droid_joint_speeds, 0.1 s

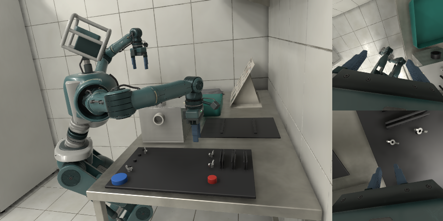R joints 125 76 -122 104 -82 90 58, 410 -410 79, 0 0 -100, -53 -85 0, 34. L joints 158 64 -119 106 -54 114 -108, 327 330 302, 0 0 -100, 49 -87 0, 110. Torso joints 266. Base. Camera 100 -1296 464, 21 94 -27, 96 -25 -10

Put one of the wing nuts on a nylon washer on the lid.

[-0.01, -0.01, 0.00, -0.01, 0.00, 0.00, 0.00, 0.69, -0.01, 0.00, 0.00, -0.01, -0.01, 0.00, -0.01, 0.00, 0.000, -0.077, 0.052, -0.27]
